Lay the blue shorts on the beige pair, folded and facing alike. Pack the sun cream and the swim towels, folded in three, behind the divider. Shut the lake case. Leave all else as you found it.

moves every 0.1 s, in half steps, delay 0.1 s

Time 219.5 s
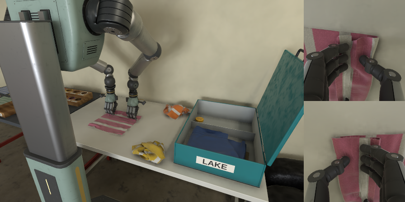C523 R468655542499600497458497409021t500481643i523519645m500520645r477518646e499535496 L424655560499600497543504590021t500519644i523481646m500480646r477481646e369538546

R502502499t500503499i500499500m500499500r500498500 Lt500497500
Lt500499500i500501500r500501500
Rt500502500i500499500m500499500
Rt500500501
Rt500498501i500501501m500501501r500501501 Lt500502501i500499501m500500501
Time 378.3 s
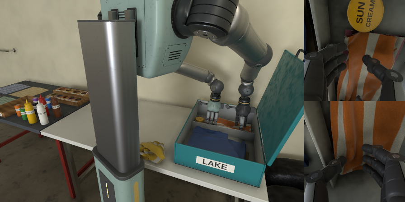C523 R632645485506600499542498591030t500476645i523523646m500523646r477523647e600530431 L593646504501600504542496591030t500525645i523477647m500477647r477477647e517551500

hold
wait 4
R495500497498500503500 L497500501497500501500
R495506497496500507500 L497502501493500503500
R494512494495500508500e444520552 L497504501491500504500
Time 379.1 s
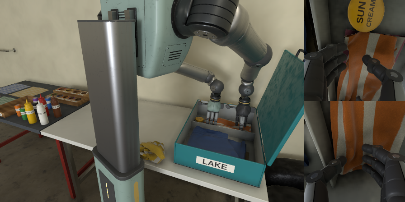C523 R632645485505600499542499591030t500476645i523523646m500523646r477523647e599531432 L593646504501600503542497591030t500525645i523477647m500477647r477477647e517551500

R494508499496500507500e434522553 L497504501492502502500
R496500502498502503500e440524540 L494504501493500503500
R493498500500502504500e455524523 L496502500493500503500
R495496497498500503500e478514510
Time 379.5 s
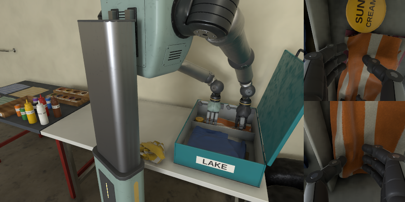C523 R632647486499600496542504591030t500476645i523523646m500523646r477523647e587535441 L593648504498600497542504591030t500525645i523477647m500477647r477477647e522546498

hold
hold
R494496494
hold
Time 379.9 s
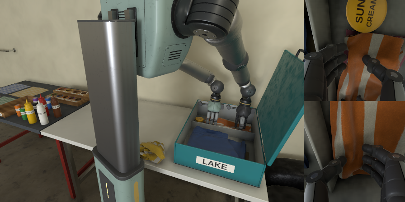C523 R632647486498600495542506591030t500476645i523523646m500523646r477523647e584537443 L593648504498600495542506590030t500525645i523477647m500477647r477477647e524544497

hold
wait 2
L494496499
L492494497
hold
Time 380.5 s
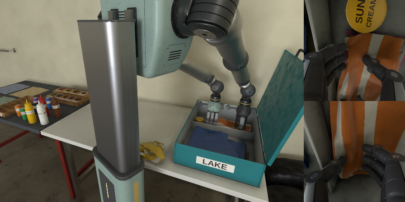C523 R632647486498600495542506591030t500476645i523523646m500523646r477523647e584537442 L593648504498600495542506591030t500525645i523477647m500477647r477477647e523544498

hold
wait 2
Rt500503500i500497500m500497500r500496500 Lt500496500i500504500m500504500r500504500
Rt500505500i500496500m500495500r500495500 Lt500494500i500505500m500506500r500506500
Ri500495500r500495500 Li500505500
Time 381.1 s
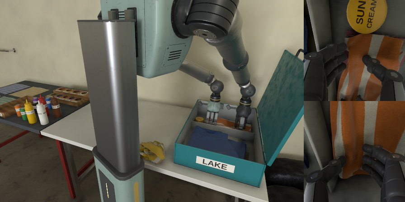C523 R632647486498600495542506591029t500476645i523523646m500523646r477522647e584537442 L593648504498600495542506591029t500524645i523478647m500478647r477478647e523545498

Rt500505500i500495500m500495500r500495500 Lt500494500i500505500m500506500r500506500
Rt500505500i500495500m500495500r500495500 Lt500494500i500505500m500506500r500506500
Rt500505500i500495500m500495500r500495500 Lt500494500i500505500m500506500r500506500
Rt500505500i500495500m500495500r500495500 Lt500494500i500506500m500506500r500506500
